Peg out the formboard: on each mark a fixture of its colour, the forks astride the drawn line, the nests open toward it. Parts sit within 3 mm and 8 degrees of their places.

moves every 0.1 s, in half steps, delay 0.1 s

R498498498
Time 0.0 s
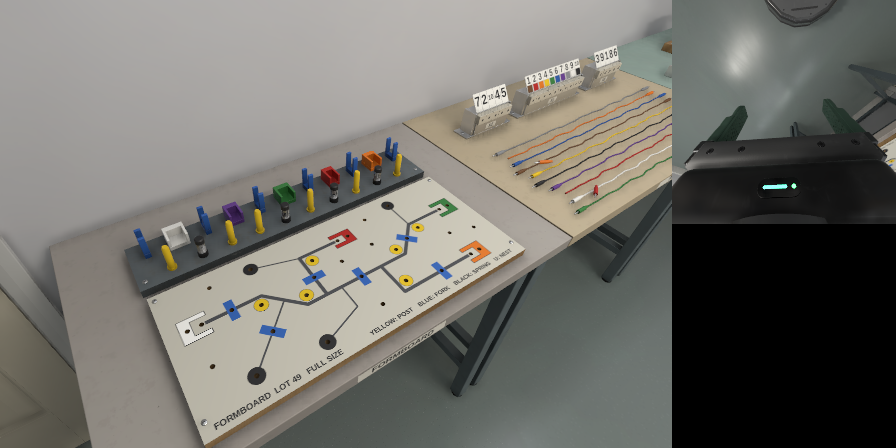C543 R580592217500600500403500525110e529494151

B501499501
B505497504
R500500500 B511494509
B518490513
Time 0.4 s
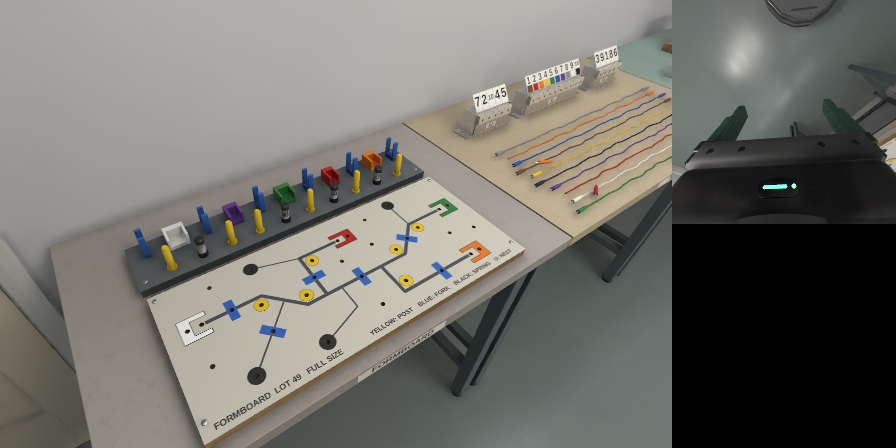C543 R580592219500600500403500524110e530494153

B523486517
B528484521
B533481526
B538479529
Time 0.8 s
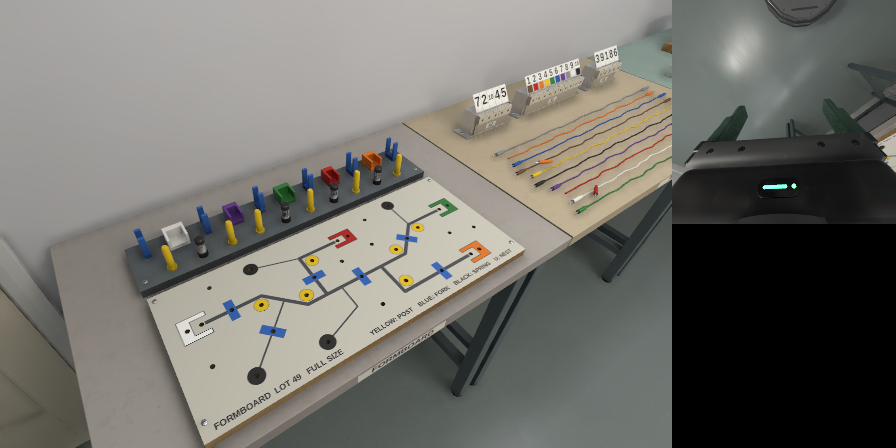C543 R583592233500600500402500518110e537494163

B542476533
B546474536
B550472539
B554470541
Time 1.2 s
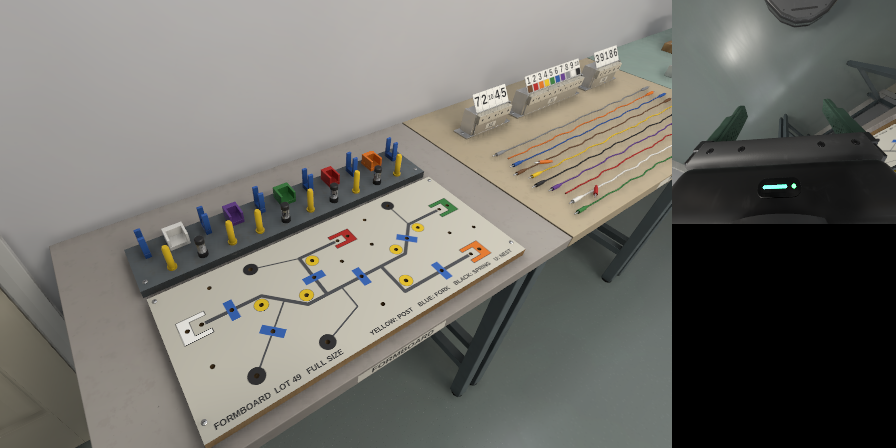C543 R585592256500600500400500507110e547494182

B558469544
B560468546
B562467547
B563465548
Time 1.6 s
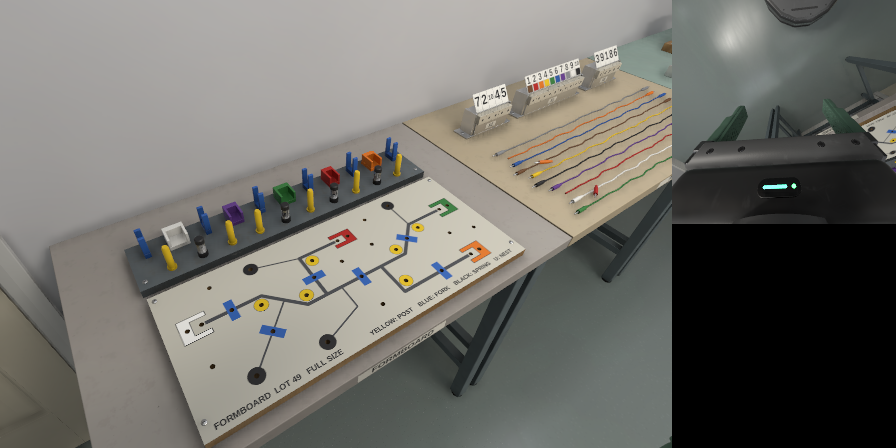C543 R583592286500600500400500494110e556494208

B565465549
B565465550
B565465550
B565465550
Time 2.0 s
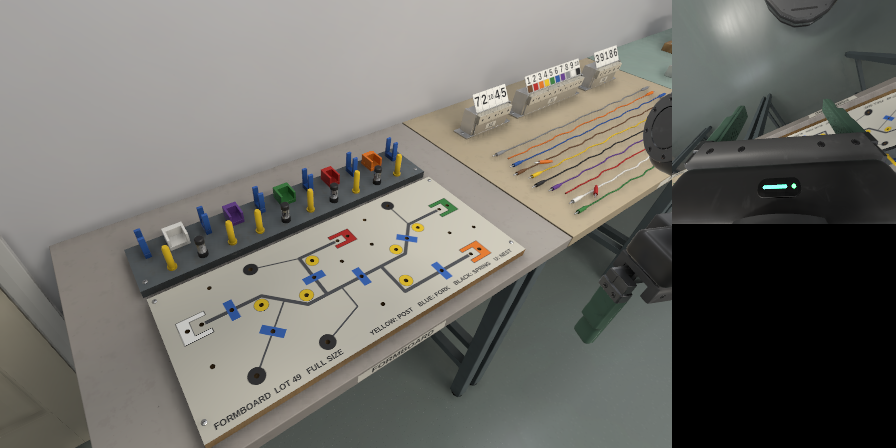C543 R577592319500600500402500479110e562494237

B564465549
B563466548
B560467546
B558468545
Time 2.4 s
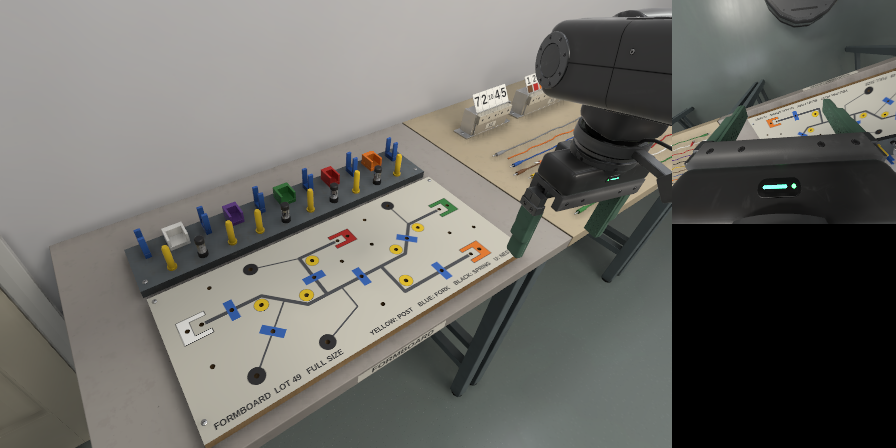C543 R567592349500600500406500465110e563494265

B555470542
B552472540
B548474537
B544475534
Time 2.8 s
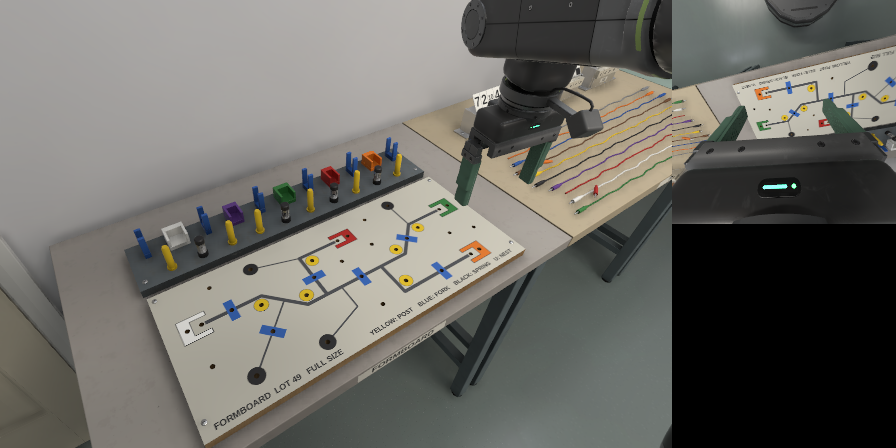C543 R555592373500600500411500454110e561494289

B539477530
B534480526
B529484523
B524487519
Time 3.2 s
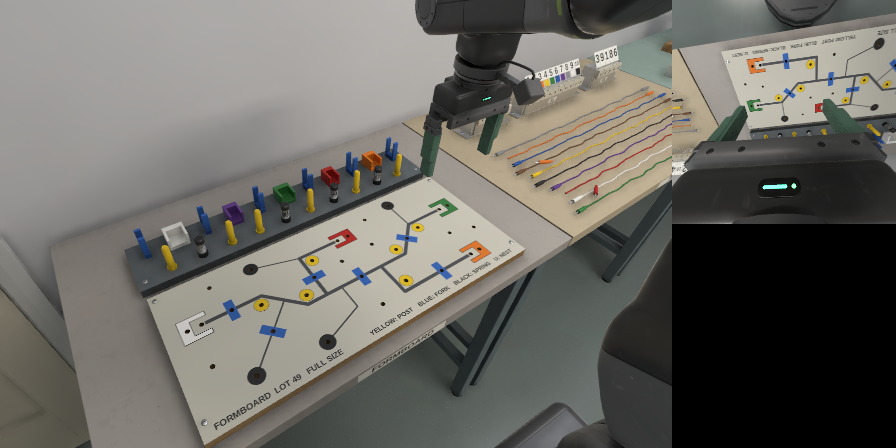C543 R546592388500600500415500447110e559494305

B519489515
B513492510
B507495506
hold
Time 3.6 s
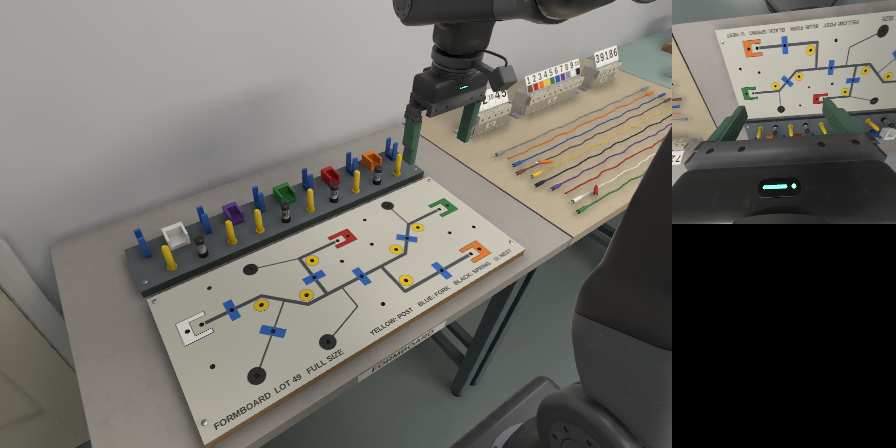C543 R541592394500600500417500444110e557494312

hold
hold
hold
R488500512500500500460
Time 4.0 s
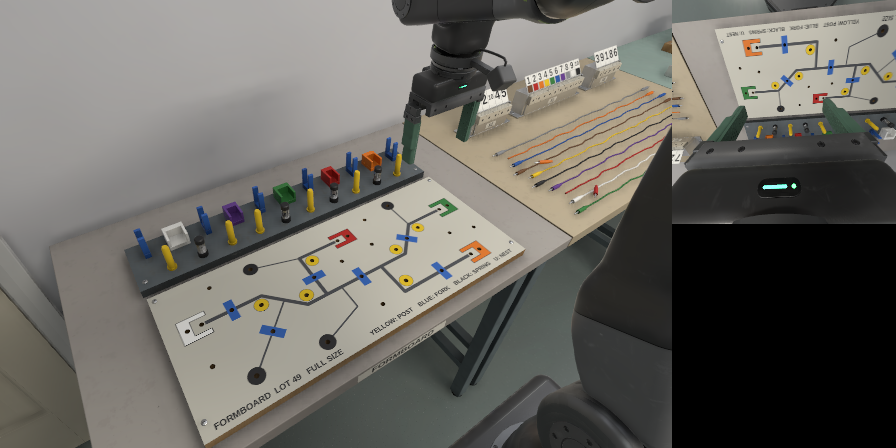C543 R541592394500600500417500444110e557494312

R474498528500500500460
R454500550500500500460
R438498568500500500460
R430500576500500500460
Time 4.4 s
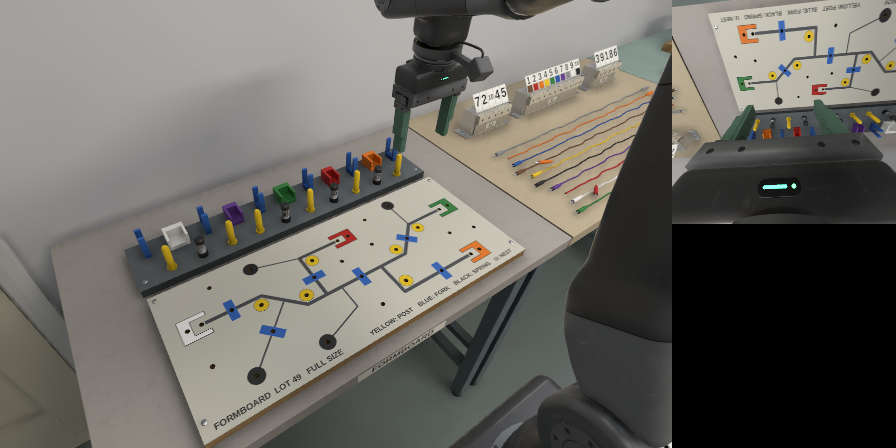C543 R532592404500600500417500444070e552497321

R430500576502500500470
R432500576
R432500574
R432512574
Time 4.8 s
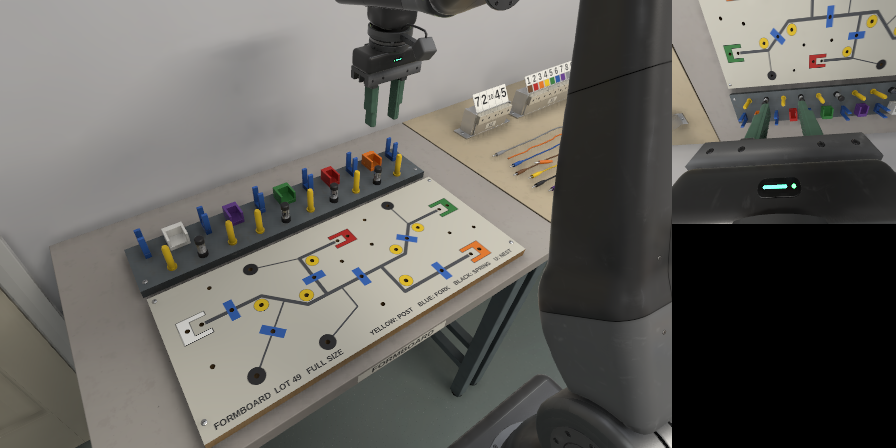C543 R517593421501600500417500444040e542506336

R434524572
R440544566
R448562556
R460578544
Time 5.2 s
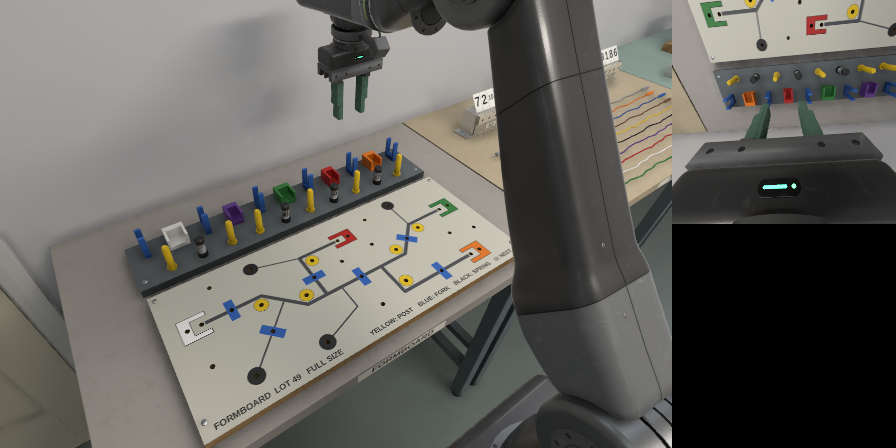C543 R504602435501600500417500444040e532519350

R468588534
R478594524
R484598518
R492594510
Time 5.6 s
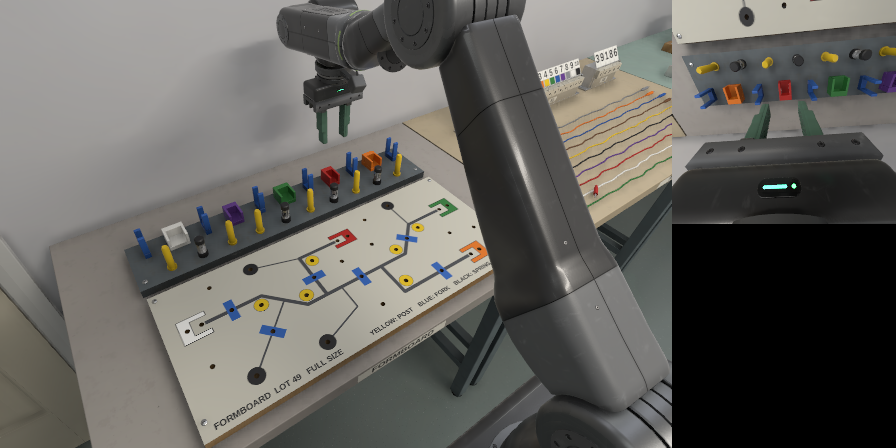C543 R498622441501600500417500444040e526531359

R496586504
R498562500
R500538498
R500516498
